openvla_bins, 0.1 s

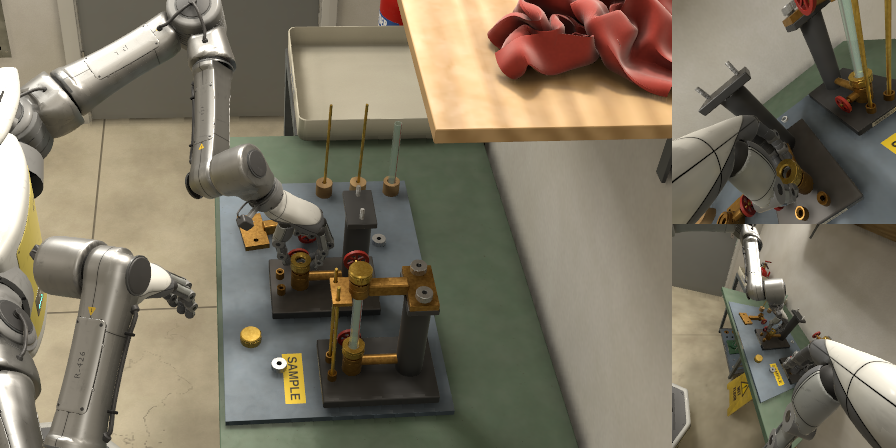R -279 145 1544, -5 73 68, 70 -46 54, 104, tips 9 -10 133, 25 112 135, 7 113 135, -11 113 131. L -64 65 1938, -6 72 69, -99 2 -10, 31, tips 15 -27 134, 26 -74 135, 6 -74 135, -11 -44 63. Base. Camera 1472, 5 -73 -68

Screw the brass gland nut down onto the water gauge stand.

128 128 128 128 128 128 255 128 128 128 128 128 128 128 128 128 128 128 128 128 128 128 126 157 155 38 128 128 128 128 128 128 128 128 128 128 127 127 128 128 128
